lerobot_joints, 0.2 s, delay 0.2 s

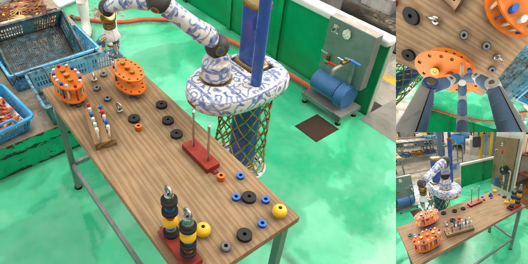R joints 19 43 -48 87 34 65 19, 391 -395 226, 0 -1 -100, -6 -100 1, 9, tips 0 -12 145, 11 7 145, -11 7 145. Torso joints 578. Base. Camera 1098 1300 1326, -44 -60 -67, -82 58 1
{"j1.pos": 18.8, "j2.pos": 43.4, "j3.pos": -48.2, "j4.pos": 87.0, "j5.pos": 34.1, "j6.pos": 64.9, "j7.pos": 19.4, "grip.pos": 6, "thumb_x.pos": 0.0, "thumb_y.pos": -11.7, "thumb_z.pos": 145.1, "index_x.pos": 10.7, "index_y.pos": 6.7, "index_z.pos": 145.5, "middle_x.pos": -10.9, "middle_y.pos": 6.9, "middle_z.pos": 145.3, "t1.pos": 577.9, "forward.pos": 0.0, "left.pos": 0.0, "turn_left.pos": 0.0}

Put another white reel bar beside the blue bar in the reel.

{"j1.pos": 20.3, "j2.pos": 47.6, "j3.pos": -45.0, "j4.pos": 90.3, "j5.pos": 37.7, "j6.pos": 58.0, "j7.pos": 16.8, "grip.pos": 15, "thumb_x.pos": 0.0, "thumb_y.pos": 12.1, "thumb_z.pos": 129.2, "index_x.pos": -19.5, "index_y.pos": -11.2, "index_z.pos": 120.2, "middle_x.pos": 19.3, "middle_y.pos": -11.2, "middle_z.pos": 120.0, "t1.pos": 577.9, "forward.pos": 0.0, "left.pos": -0.1, "turn_left.pos": 0.0}
